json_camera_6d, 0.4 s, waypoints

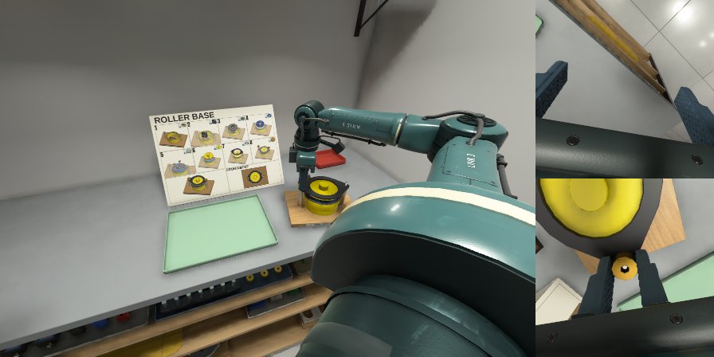R 105 13 651, 0 82 57, -10 57 -82, 24. L -372 74 193, 0 82 57, -67 42 -61, 110. Base. Head -48 35. Camera 495, 0 -82 -57
{"right": {"position": [0.105, 0.013, 0.651], "rotation": [0.995, 0.055, -0.084, -0.101, 0.571, -0.815], "gripper": 0.024}, "left": {"position": [-0.372, 0.074, 0.193], "rotation": [0.742, 0.384, -0.550, -0.671, 0.424, -0.608], "gripper": 0.110}, "base": [0.000, 0.000, 0.000], "head": [-0.835, 0.609]}

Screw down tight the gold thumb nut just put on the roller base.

{"right": {"position": [0.105, 0.014, 0.651], "rotation": [0.920, 0.221, -0.324, -0.392, 0.527, -0.754], "gripper": 0.039}, "left": {"position": [-0.372, 0.074, 0.193], "rotation": [0.742, 0.384, -0.550, -0.671, 0.424, -0.608], "gripper": 0.110}, "base": [0.000, 0.000, 0.000], "head": [-0.835, 0.609]}
